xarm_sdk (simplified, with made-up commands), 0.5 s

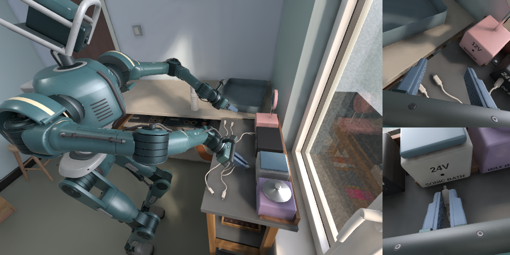R 615 3 46, 75 -9 -65, -12 -99 0, 11. L 569 336 123, 63 39 -67, 54 -84 1, 60. Base. Camera 537 -511 620, -19 78 -59, 98 16 -10
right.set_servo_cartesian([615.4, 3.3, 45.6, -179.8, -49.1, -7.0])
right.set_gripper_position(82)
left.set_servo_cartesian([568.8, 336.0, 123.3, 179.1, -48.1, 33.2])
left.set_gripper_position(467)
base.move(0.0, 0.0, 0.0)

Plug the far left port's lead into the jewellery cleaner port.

right.set_servo_cartesian([627.1, 2.8, 45.6, -179.5, -49.3, -7.0])
right.set_gripper_position(44)
base.move(0.2, 0.0, 0.0)
